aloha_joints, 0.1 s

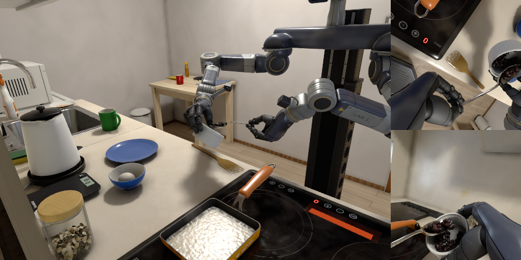R joints 55 89 -103 90 74 3 42, 630 -128 137, 39 62 -68, 80 13 58, 79, tips 14 -1 126, 23 94 126, 6 92 125, -10 43 56, -22 42 51. L joints 30 64 -65 91 90 -72 124, 486 -59 133, -14 -98 -11, -29 -6 95, 0, tips 16 -39 123, 24 -50 125, 7 -50 125, -10 -43 55, -22 -42 51. Torso joints 508. Camera 1151 387 447, -63 -68 -38, -72 69 -6
[0.527, 1.118, -1.134, 1.594, 1.563, -1.258, 2.163, 0.00, 0.016, -0.039, 0.123, 0.024, -0.050, 0.125, 0.007, -0.050, 0.125, -0.010, -0.043, 0.055, -0.022, -0.042, 0.051, 0.965, 1.557, -1.804, 1.575, 1.287, 0.047, 0.741, 0.82, 0.014, -0.001, 0.126, 0.023, 0.094, 0.126, 0.006, 0.092, 0.125, -0.010, 0.043, 0.056, -0.022, 0.042, 0.051, 0.508]

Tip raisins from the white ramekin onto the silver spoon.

[0.505, 1.163, -1.104, 1.579, 1.602, -1.303, 2.210, 0.00, 0.019, -0.077, 0.101, 0.017, -0.030, 0.115, 0.004, -0.030, 0.112, -0.010, -0.043, 0.055, -0.022, -0.042, 0.051, 0.963, 1.566, -1.778, 1.578, 1.370, -0.043, 0.824, 0.67, 0.017, 0.044, 0.122, 0.021, 0.070, 0.126, 0.006, 0.069, 0.121, -0.011, 0.043, 0.055, -0.021, 0.041, 0.052, 0.508]
